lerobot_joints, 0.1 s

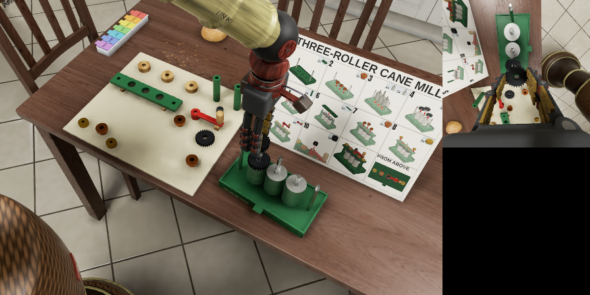R joints -4 28 22 84 0 45 -115, 663 47 208, 0 0 -100, -87 -50 0, 49. Torso joints 258. Camera 356 -373 898, 26 51 -82, 90 -44 1
{"j1.pos": -4.2, "j2.pos": 27.9, "j3.pos": 22.3, "j4.pos": 84.0, "j5.pos": -0.2, "j6.pos": 45.4, "j7.pos": -115.3, "grip.pos": 37, "t1.pos": 257.9}

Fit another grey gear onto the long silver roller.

{"j1.pos": -1.7, "j2.pos": 30.3, "j3.pos": 20.9, "j4.pos": 80.6, "j5.pos": -0.3, "j6.pos": 47.8, "j7.pos": -110.8, "grip.pos": 33, "t1.pos": 258.0}
